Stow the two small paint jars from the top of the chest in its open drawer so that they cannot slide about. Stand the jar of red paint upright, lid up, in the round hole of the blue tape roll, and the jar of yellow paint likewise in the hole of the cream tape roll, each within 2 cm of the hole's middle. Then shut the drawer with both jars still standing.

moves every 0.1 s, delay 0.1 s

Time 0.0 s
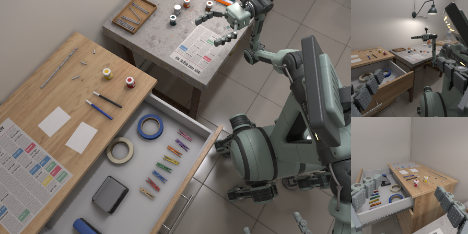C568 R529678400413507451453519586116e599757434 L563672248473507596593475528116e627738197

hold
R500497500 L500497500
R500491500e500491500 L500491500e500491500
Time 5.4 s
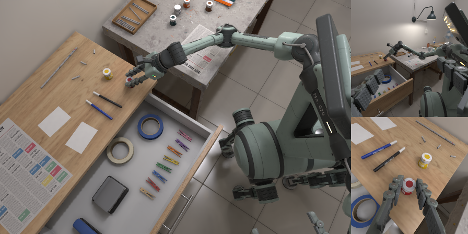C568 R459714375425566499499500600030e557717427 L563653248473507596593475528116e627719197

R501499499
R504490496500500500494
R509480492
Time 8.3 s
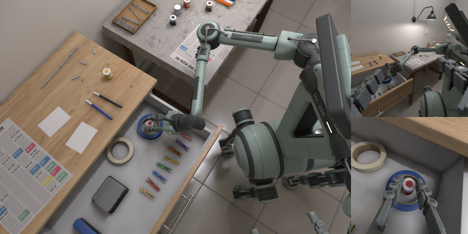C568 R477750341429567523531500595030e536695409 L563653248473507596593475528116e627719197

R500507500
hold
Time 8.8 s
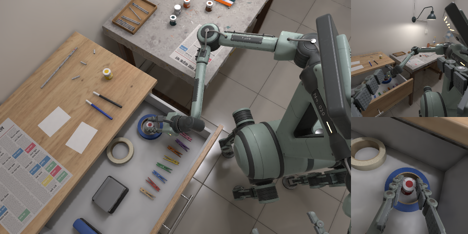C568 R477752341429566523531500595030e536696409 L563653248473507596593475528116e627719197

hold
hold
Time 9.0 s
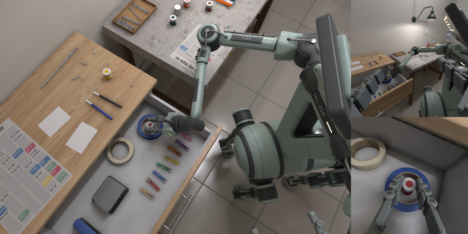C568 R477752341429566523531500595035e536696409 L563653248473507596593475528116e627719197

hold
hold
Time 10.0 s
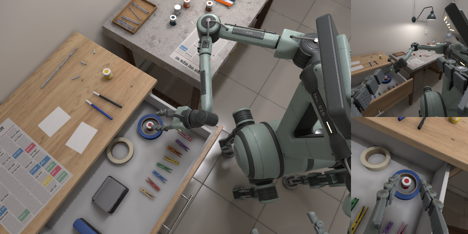C568 R486729340428566520527500596046e534683412 L563653248473507596593475528116e627719197

R502447509500496501500
R494454516501495501500
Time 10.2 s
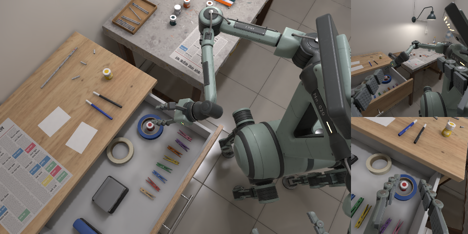C568 R487717341427565518524501597046e536678416 L563653248473507596593475528116e627719197

R484464523500495501500e514481529
R473478531500495501500e520486533
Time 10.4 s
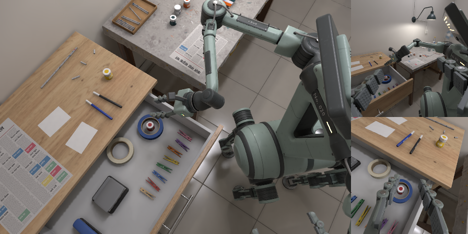C568 R484709346425565515520501598046e539673422 L563653248473507596593475528116e627719197

R466489537500495501500
R462496539500495501500
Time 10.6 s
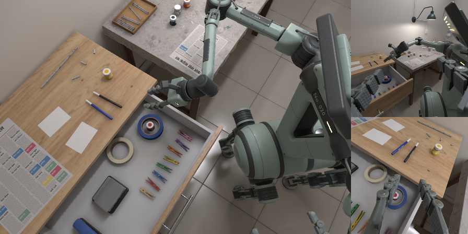C568 R477707354425565512516500599046e544672429 L563653248473507596593475528116e627719197

R461497539500496502500
R462499539501496502500
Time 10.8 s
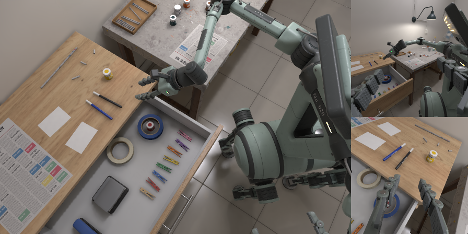C568 R468706363424564510513501599046e548673435 L563653248473507596593475528116e627719197

R462499538501495502500
R463499537500495501500
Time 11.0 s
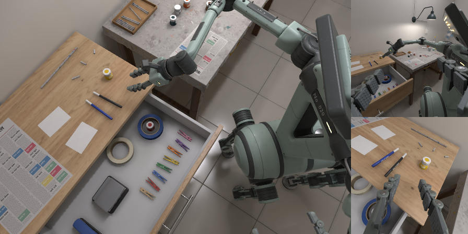C568 R460705371423563507510500600046e552673439 L563653248473507596593475528116e627719197

R466499535500496501500
R474499527500497501500
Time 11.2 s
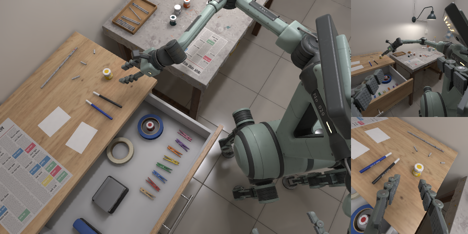C568 R452705379422563505506500600046e555674441 L563653248473507596593475528116e627719197

R482499518500498501500
R491500509
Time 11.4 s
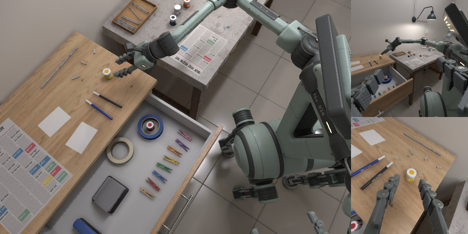C568 R448705384422563503505500600046e555674442 L563653248473507596593475528116e627719197

R497501503
hold
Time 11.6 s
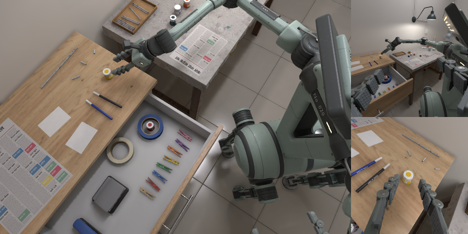C568 R448705384422562503505500600046e556674442 L563653248473507596593475528116e627719197

hold
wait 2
R500500499
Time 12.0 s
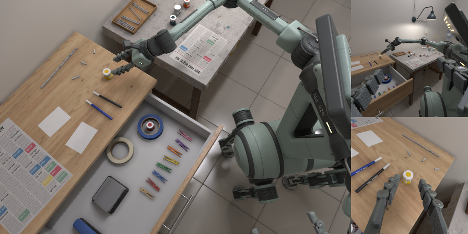C568 R448705384422562504505500600046e556674442 L563653248473507596593475528116e627719197

hold
hold
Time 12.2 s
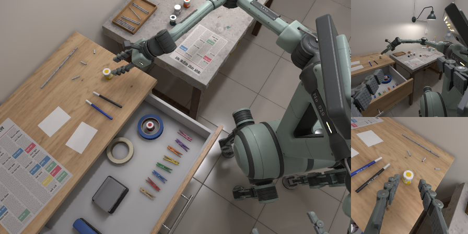C568 R448705384422562504505500600046e555674442 L563653248473507596593475528116e627719197

hold
R492506500
R485513500
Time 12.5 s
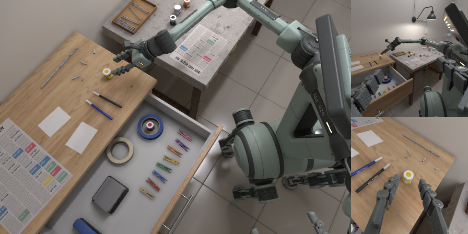C568 R447705384422562504505500600046e555675441 L563653248473507596593475528116e627719197

R481517500
R480516500
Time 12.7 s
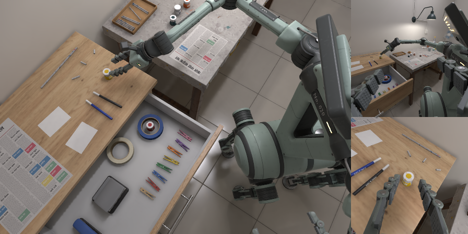C568 R443709384422562504505500600046e553676439 L563653248473507596593475528116e627719197

R482514500
R486512499
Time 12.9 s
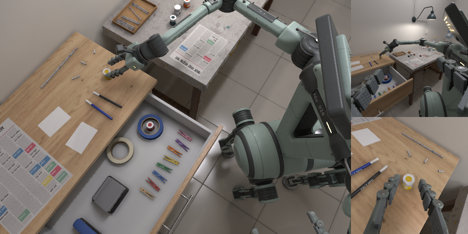C568 R439712384422562504505500600046e551677437 L563653248473507596593475528116e627719197

R492506500
hold
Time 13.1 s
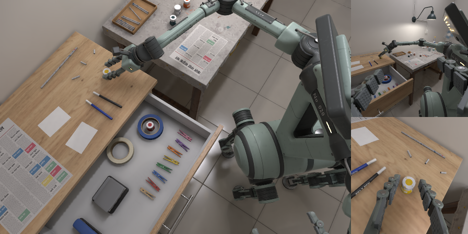C568 R436714384422562504505500600046e550678436 L563653248473507596593475528116e627719197

hold
hold
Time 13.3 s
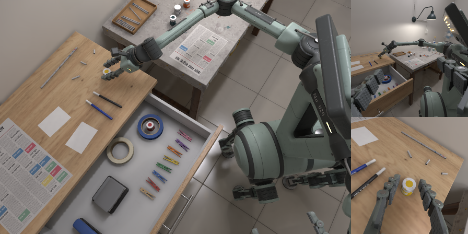C568 R436714384422562504505500600046e550678436 L563653248473507596593475528116e627719197

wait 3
R500500501
hold
hold
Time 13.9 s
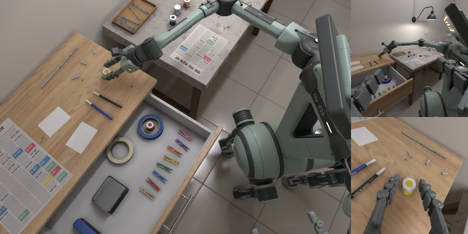C568 R436714384422562504505500600046e550678436 L563653248473507596593475528116e627719197

hold
R500500500500500500480
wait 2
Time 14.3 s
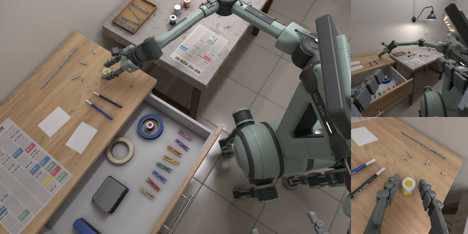C568 R436714384422562504505500600046e550678436 L563653248473507596593475528116e627719197

hold
hold
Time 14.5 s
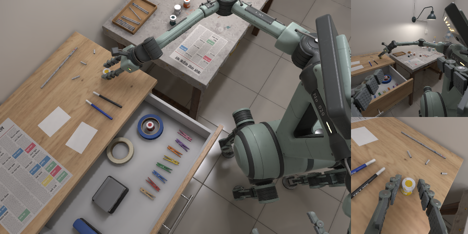C568 R436714384422562504505500600031e550678436 L563653248473507596593475528116e627719197

hold
R502494498
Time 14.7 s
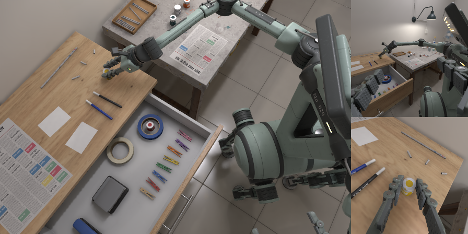C568 R436714384422562504505500600030e550678436 L563653248473507596593475528116e627719197

R505485495500500500494
R509479488
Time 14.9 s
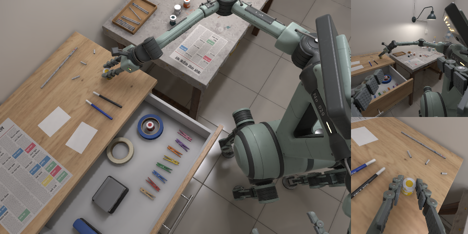C568 R436713384422562504505500600030e550677436 L563653248473507596593475528116e627719197

R512480478e496490496
R514487466500499500500
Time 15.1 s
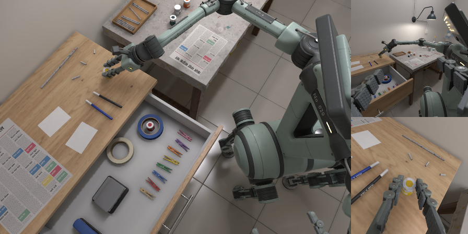C568 R439708381422562503505500600030e549675436 L563653248473507596593475528116e627719197

R516494457
R517499452500499500500
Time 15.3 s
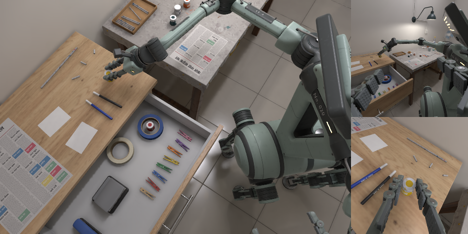C568 R442706372422562503504500600030e546674432 L563653248473507596593475528116e627719197

R517500451500499500500
R517500451500499500500e484499477
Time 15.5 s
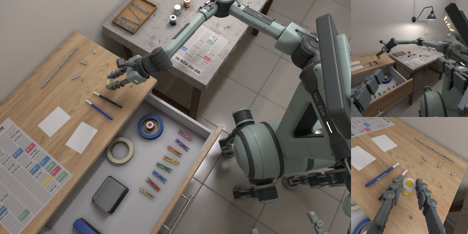C568 R446706362422562503503500600030e543675428 L563653248473507596593475528116e627719197

R517500451500498500500e484497475
R517500451e484496473
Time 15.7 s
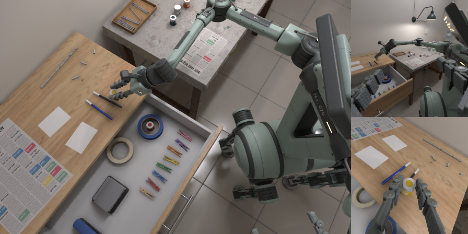C568 R449705351421562502502500600030e539674422 L563653248473507596593475528116e627719197

R517501451
R517501451500499500500
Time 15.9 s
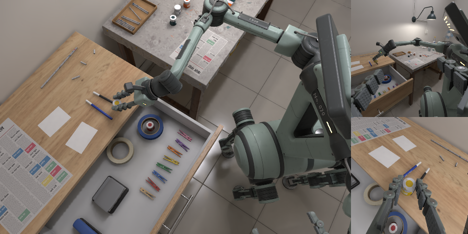C568 R453706340421562501502500600030e535674415 L563653248473507596593475528116e627719197

R516504452499498500500
R511512457499498500500
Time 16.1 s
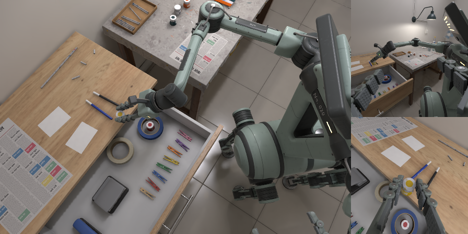C568 R457706329421562501501500600030e532674408 L563653248473507596593475528116e627719197

R505522465500498500500
R498533475
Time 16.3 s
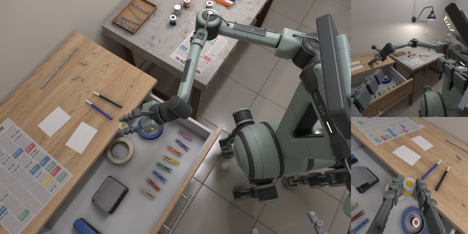C568 R459709320421562500500500600030e530677401 L563653248473507596593475528116e627719197

R491542485500498500500
R487547493e500520492
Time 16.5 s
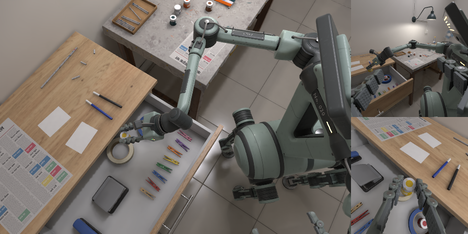C568 R458717315422562499499500600030e529681397 L563653248473507596593475528116e627719197

R486546497e501519494
R489539498499499500500e501517494
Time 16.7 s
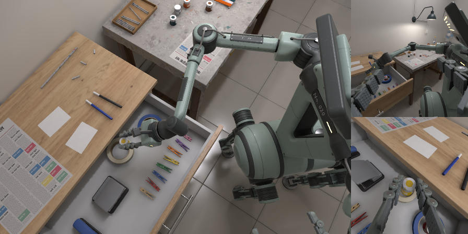C568 R455728314422562499498500600030e529685395 L563653248473507596593475528116e627719197

R492529498
R495517500500499500500
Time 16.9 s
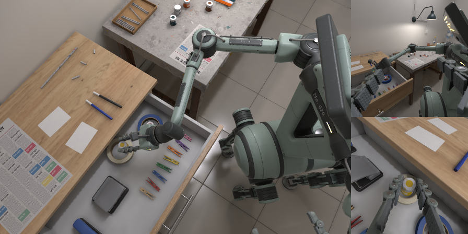C568 R452736314422562498497500600030e530688394 L563653248473507596593475528116e627719197

hold
hold
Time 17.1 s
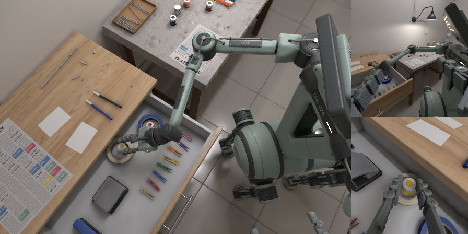C568 R452738313422562497497500600030e530689394 L563653248473507596593475528116e627719197

hold
R500500500
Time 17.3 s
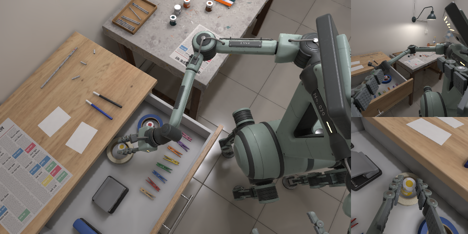C568 R452738314422562497497500600030e530689394 L563653248473507596593475528116e627719197

R499501500
R494507501
R489514503
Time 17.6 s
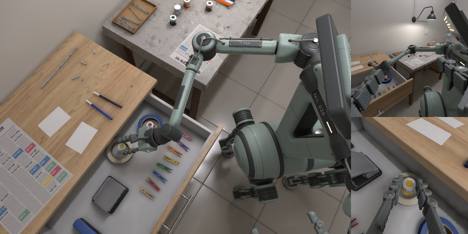C568 R451739314422562497497500600030e530690394 L563653248473507596593475528116e627719197

R489518503
R491518502
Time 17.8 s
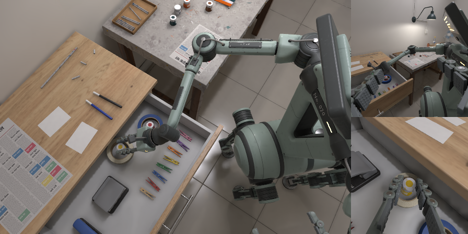C568 R448743314422562497497500600030e530691393 L563653248473507596593475528116e627719197

R494517501
R496515501
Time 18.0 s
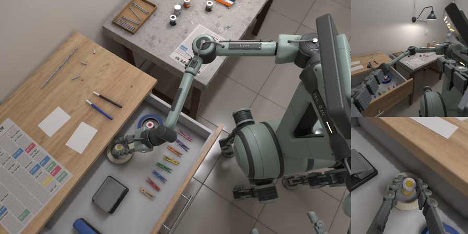C568 R447747315422562497497500600030e530693392 L563653248473507596593475528116e627719197

R499513501
R500512501
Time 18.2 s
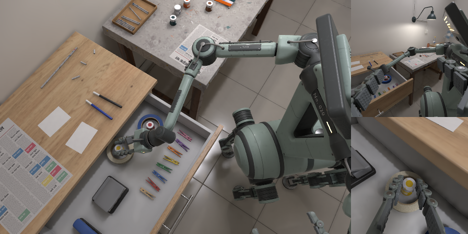C568 R446750315422562497497500600030e530695392 L563653248473507596593475528116e627719197

R500507500
hold
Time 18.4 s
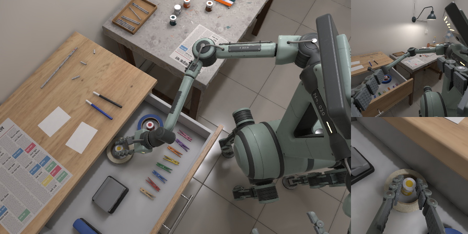C568 R446752315422562497497500600030e531696391 L563653248473507596593475528116e627719197

hold
R500500500500500500516 L495510502498498499460
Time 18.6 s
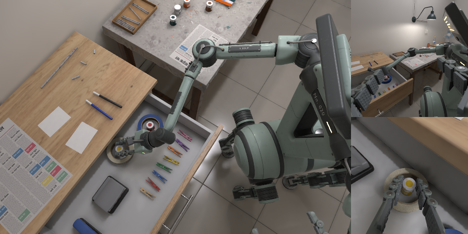C568 R446752315422562497497500600030e531696391 L563653248473507596593475528116e627719197

L489521505495496499460
L482531508493494498460
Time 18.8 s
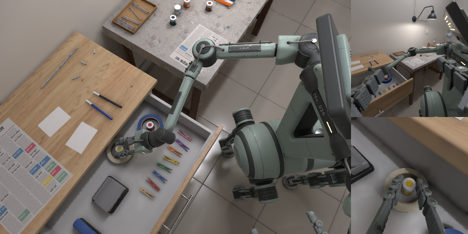C568 R446752315422562497497500600030e531696391 L561656249471509595592475530116e628720198

L478538509491493497500
L476543510490492497460
